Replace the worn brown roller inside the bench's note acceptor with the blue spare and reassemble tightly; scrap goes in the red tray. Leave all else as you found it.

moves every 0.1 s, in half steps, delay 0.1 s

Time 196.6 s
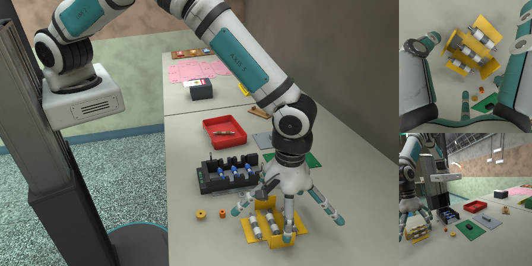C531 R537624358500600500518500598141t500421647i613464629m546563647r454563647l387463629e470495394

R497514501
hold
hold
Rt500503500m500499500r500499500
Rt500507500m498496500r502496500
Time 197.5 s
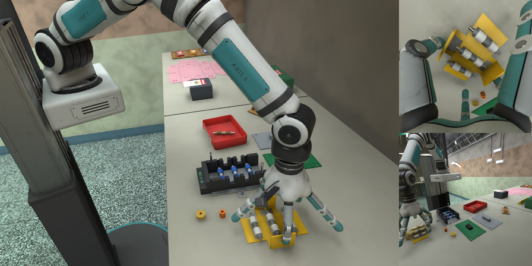C531 R537627358500600500518500598125t500431647i613464629m542558647r458557647l387463629e470496394

Rt500492500m501501500r507491500
Rt500499500m499496500r501499500
Rt500509501i495501504m494490501r503495500l503501503
Rt500524499i494502505m487481499r509488498l506502505
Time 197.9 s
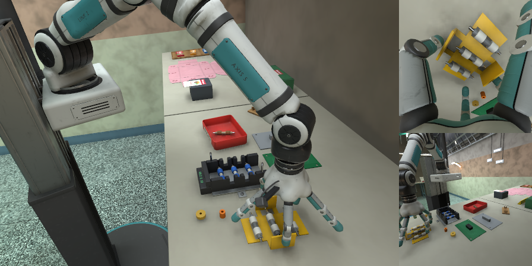C531 R537627358500600500518500598119t500428647i613464629m541557647r464549647l387463629e470496394

Rt500524499i494502505m486481499r511486498l507503506
Rt500524498i494502505m486477498r510487498l506502505
Rt500523497i494502505m487473497r506492498l506502505
Ri494502504m489471497l506502505
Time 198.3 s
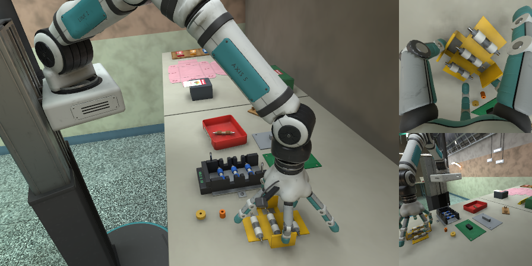C531 R537627358500600500518500598103t500434647i606466635m536559647r475535645l394466635e470496394

R497494501t500522498i494502504r501498500l506502504
R497480501t500521498i494502504m490471498l505502503
R495462504i493502504
R491446518i493502504m490471498l505502503
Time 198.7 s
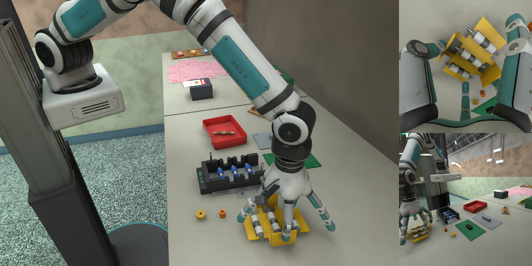C531 R537625358500600500518500598101t500435646i599468640m537559646r476533645l401468640e470495394

R484436535i493502504l506502503
R476438558i494502503l506502503
R468448578
R463454587l504501502
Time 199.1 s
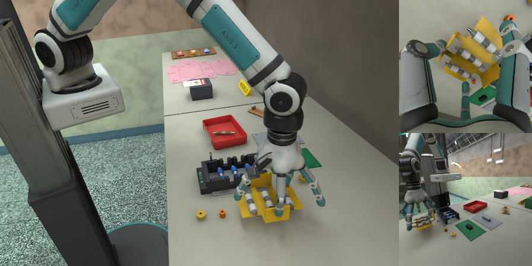C531 R534613367501600500518500598101t500435646i591470644m538559646r476533645l407470643e465484400

R463454587
R463454587
R463456587
R463458587m490470498
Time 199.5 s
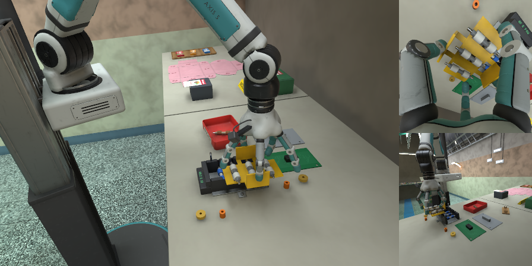C531 R526603386501600500518500598101t500435646i589471645m538559646r476533645l410471645e458471410

R465464583
R472492567
R478522545
R489532521
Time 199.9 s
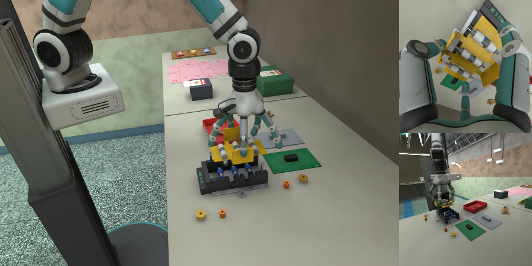C531 R520600403500600500518500598101t500435647i589471645m539558646r476533645l410471645e451463419

R496528507
R499516502500498500500
R498504499
hold
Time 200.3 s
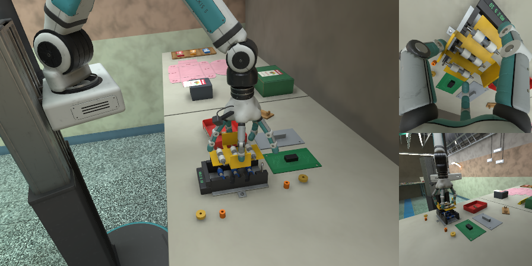C531 R519605405500600500517500599101t500435647i589471645m540558646r476533645l410471645e454465420

hold
R496516498501500503500
R495534497
R496538498
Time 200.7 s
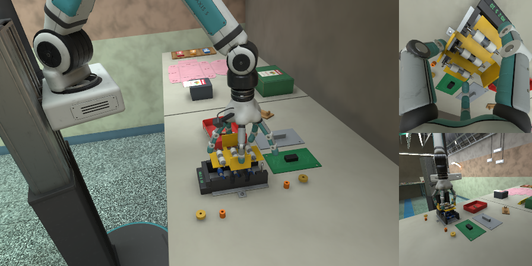C531 R519608404499600500517500599101t500435647i589471645m540558646r476533645l410471645e455466419

R498530499
R496518498
R498504499
hold
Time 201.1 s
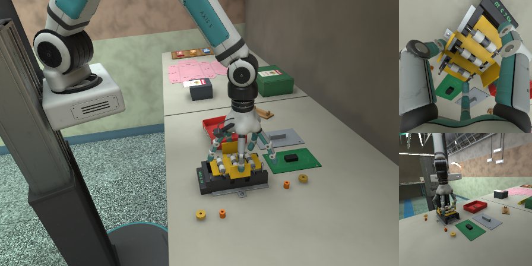C531 R519614404499600500517500599101t500435647i589471645m540558646r476533645l410471645e459470418

hold
hold
R497502501
R497506501
R497508501
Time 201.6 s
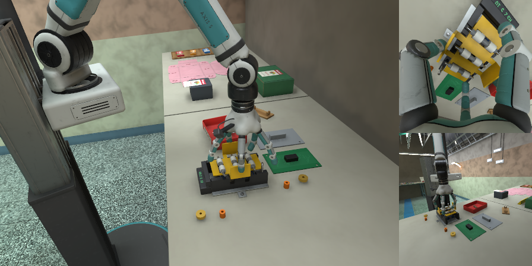C531 R519614404499600500517500599101t500435647i589471645m540558646r476533645l410471645e459470418

R497508501
R498508499
R498508499
R497510501
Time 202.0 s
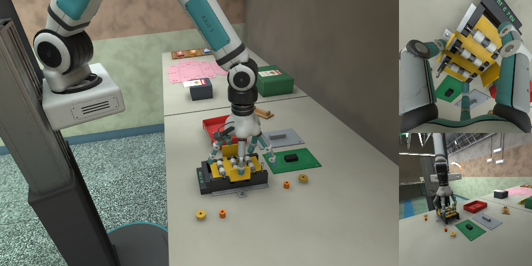C531 R519616404499600500517500599102t500435647i589471645m540558646r476533645l410471645e461471418

R497510501
R498508499
R498508499
R496508500
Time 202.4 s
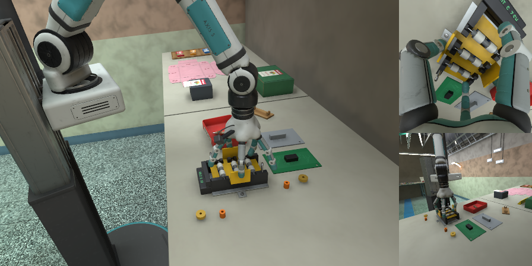C531 R519619404499600500517500599102t500435647i589471645m540558646r476533645l410471645e462473418

R497508501
R497504501
hold
hold
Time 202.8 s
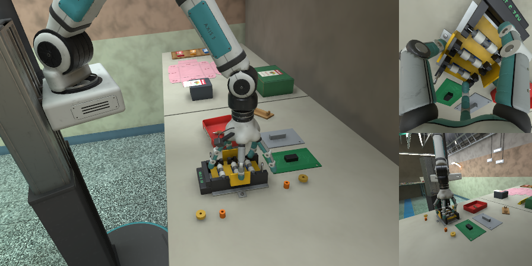C531 R519621404499600500517500599102t500435647i589471645m540558646r476533645l410471645e463474417

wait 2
Rt500511500m494486501
Rt500500499m500500501
Rt500499500m500501500r500501500
Rr499501500
Rt500499501m500499500r499502500
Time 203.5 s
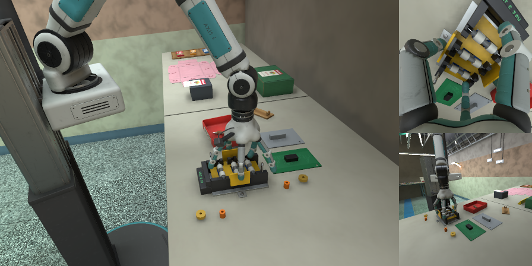C531 R519621404499600500517500599104t500433646i589471645m541560647r476533645l410471645e463474417

Rm501500500r498502500
Rt500496500i502500499m503503500r497505500l498500499
Rt500490500i511496494m507506500r492511501l488496493
Rt500487500i516495491m508508500r488516502l485495491
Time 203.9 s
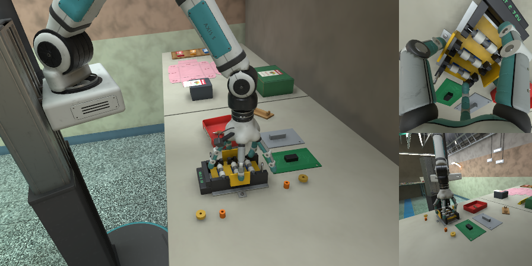C531 R519621404499600500517500599114t500428647i592470644m543563647r473538645l408470644e463474417

Rt500487500m507507500r486519502l482494488
Rt500493500i512496491m504504500r487517501l488496491
Rt500498500i509497492m501500500r490514500l491497493
Rt500502499m499498500r493510499
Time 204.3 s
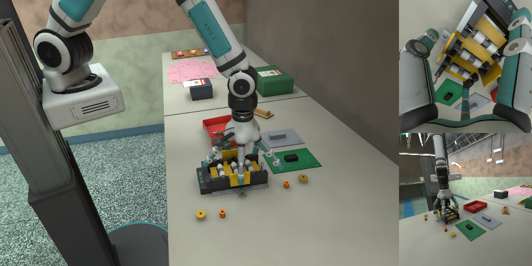C531 R519621404499600500517500599144t500416647i607465635m550569646r459556647l391465633e463474417

Rm498497500l497499497
R498490499t500503500i502499498
R498472499t500503500m498498500r499501500
R497460501m499498500
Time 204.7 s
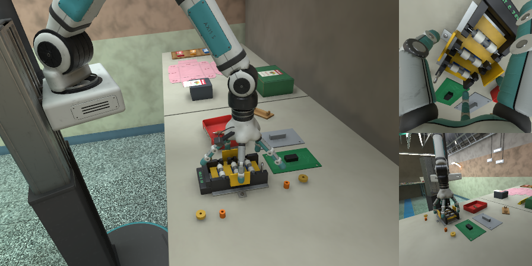C531 R519619404499600500517500599145t500419646i612464630m548566647r454564646l388464630e463474417

R497458501m498498500
R497470501
R498486499
hold
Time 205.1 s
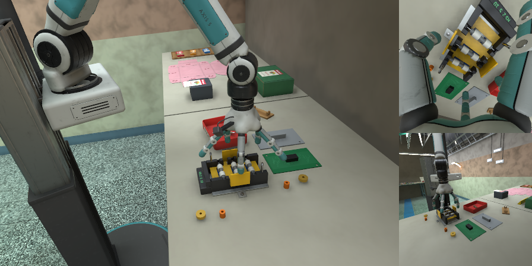C531 R518612404499600500517500599142t500421646i612463629m546564647r453564647l388464629e458469418

hold
hold
hold
R504498502500512500500t500501500m499499500r501498500
R511500506500524500500t500504500m497496500r503496500
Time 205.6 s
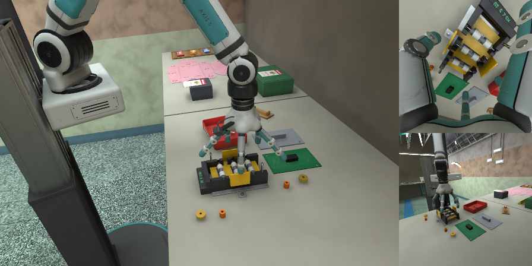C531 R519612404499600500518500598142t500421646i612463629m546564647r454564647l388464629e458469418

R518500509500538500500t500508500m495493500r505493500
R524500510500550500500t500510500m494491500r506491500
R530500511500562500500t500509500m494491500r507491500
R535502514500570500500t500507500m494490500r507491500
